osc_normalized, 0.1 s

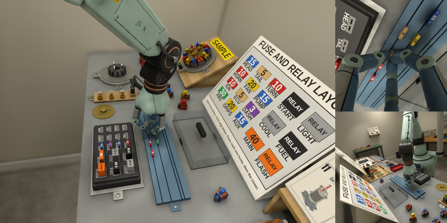R 441 264 43, -7 1 -100, 99 -9 -7, 0, tips 0 -9 145, 4 5 143, -5 4 143. Base. Camera 311 -172 520, 29 69 -66, 95 -31 9

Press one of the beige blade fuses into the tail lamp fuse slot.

[-0.081, -0.013, 0.050, 0.000, 0.000, 0.000, 0.32, 0.000, 0.000, 0.000, 0.000, 0.000, 0.000, 0.000, 0.000, 0.000, 0.000, 0.000, 0.000]
